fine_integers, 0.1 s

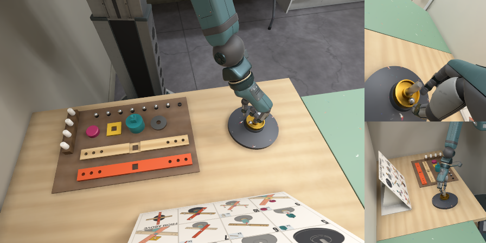R 428 555 79, 0 0 -100, 57 82 0, 11, tips 15 28 124, 15 66 126, 7 43 71. Base. Camera 774 392 605, -51 -9 -86, -9 99 -5
42803,55529,7877,9400,29959,68,1093,1517,2828,12430,1543,6560,12569,659,4282,7082,0,0,0

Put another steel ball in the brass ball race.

41795,51654,7953,9747,29853,41,1278,1521,2672,12430,1539,6697,12564,659,4283,7284,15,0,-3
